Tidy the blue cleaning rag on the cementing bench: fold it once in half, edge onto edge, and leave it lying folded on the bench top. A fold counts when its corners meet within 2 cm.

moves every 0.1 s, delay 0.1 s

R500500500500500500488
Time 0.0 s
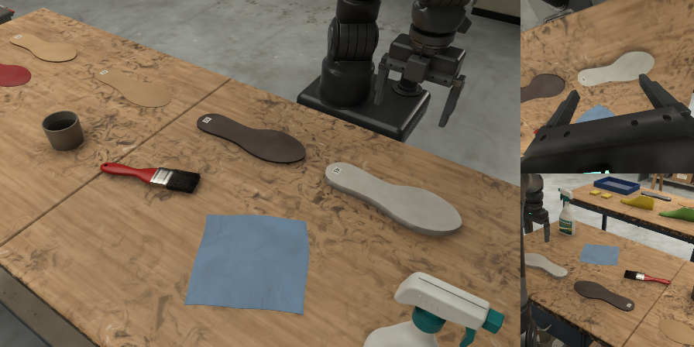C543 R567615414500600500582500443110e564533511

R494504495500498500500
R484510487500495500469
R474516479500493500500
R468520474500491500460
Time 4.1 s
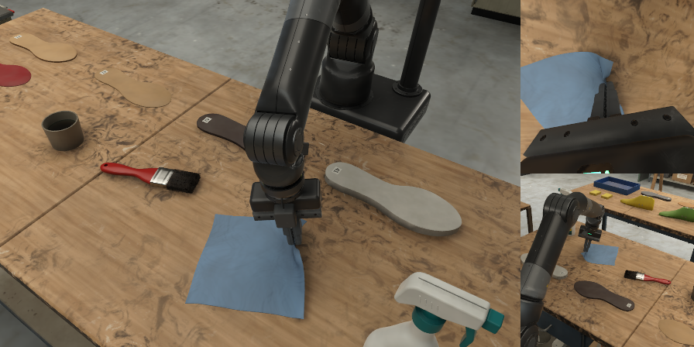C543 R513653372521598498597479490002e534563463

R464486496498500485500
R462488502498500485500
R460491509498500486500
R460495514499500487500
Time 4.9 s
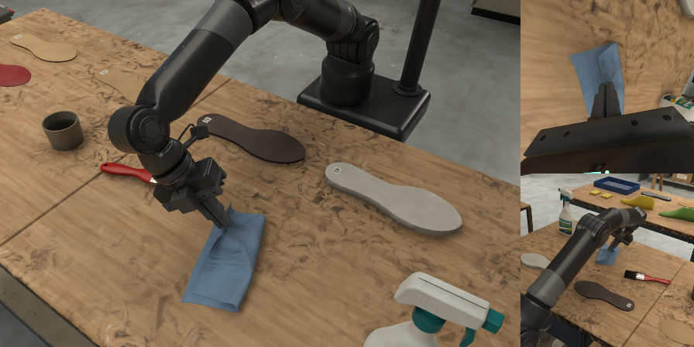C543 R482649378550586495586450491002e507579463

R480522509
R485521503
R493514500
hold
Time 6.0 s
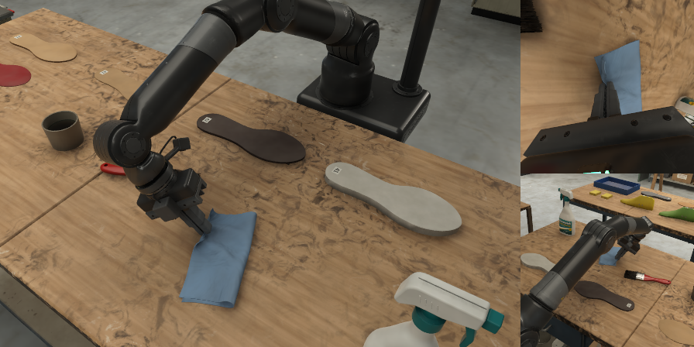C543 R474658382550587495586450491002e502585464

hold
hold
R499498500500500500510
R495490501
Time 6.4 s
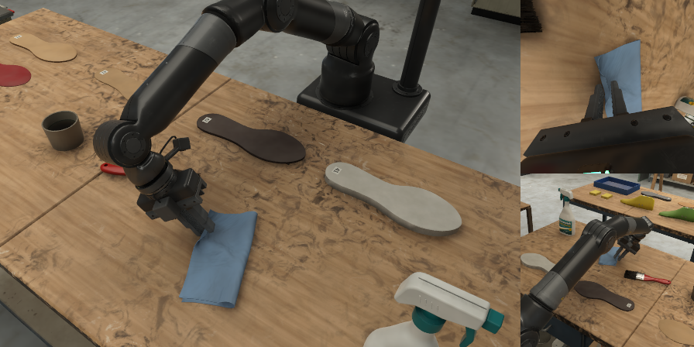C543 R474658382550587495586450491020e501585464

R492481503500500501513
R497471507500500508500
R506465511501500515515
R515462517502500519500
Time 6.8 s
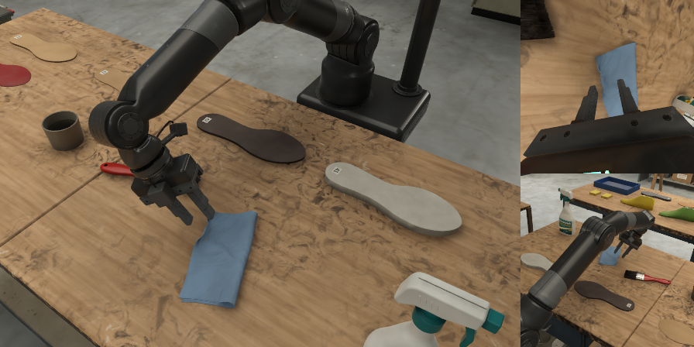C543 R472649384543590495590457491042e503581465

R518466521502500519509
R519471523502500519500
R517478521502500517500
R510488512501500510500
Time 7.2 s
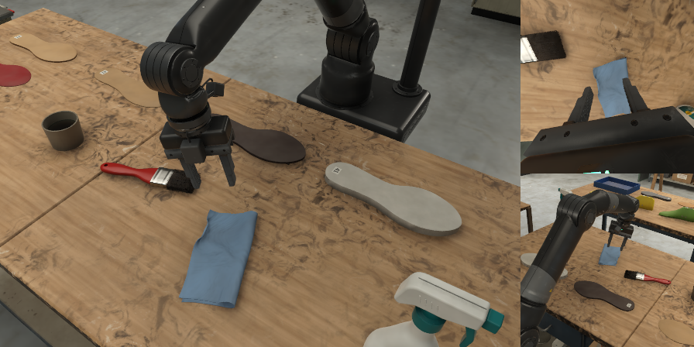C543 R480636393516599498598483490056e521559475

R503496504
hold
R501499500501499500500
R500500500
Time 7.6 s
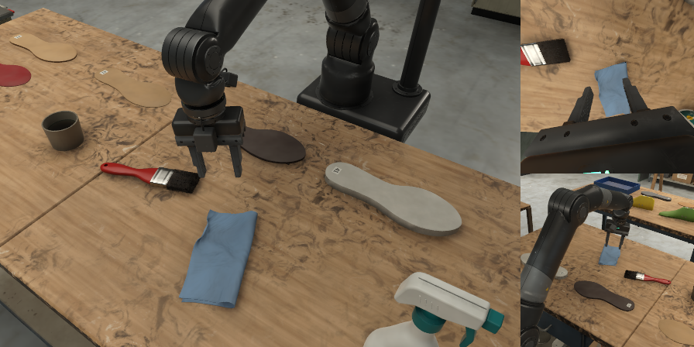C543 R481634395511599499599489490056e526553478

R500500500500500500500
hold
hold
hold
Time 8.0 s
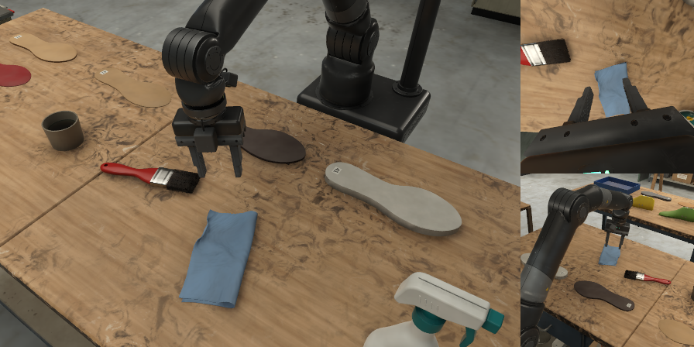C543 R481634395511599499599489490056e526553478

hold
hold
hold
hold
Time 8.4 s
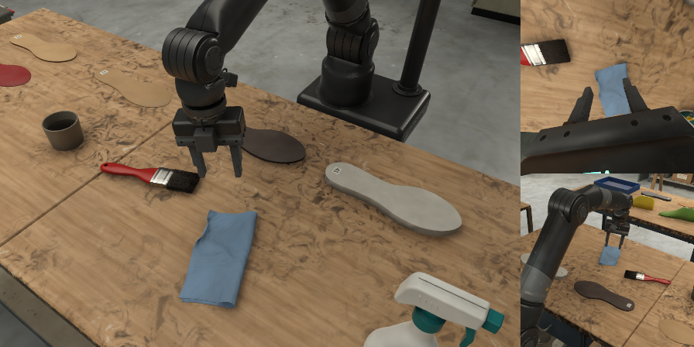C543 R481634395511599499599489490056e526553478

hold
hold
hold
hold
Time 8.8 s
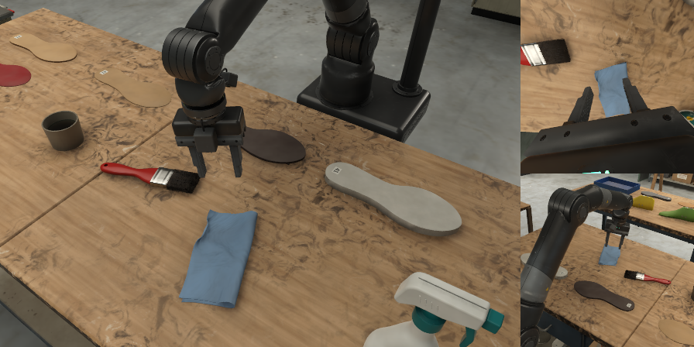C543 R481634395511599499599489490056e526553478

done
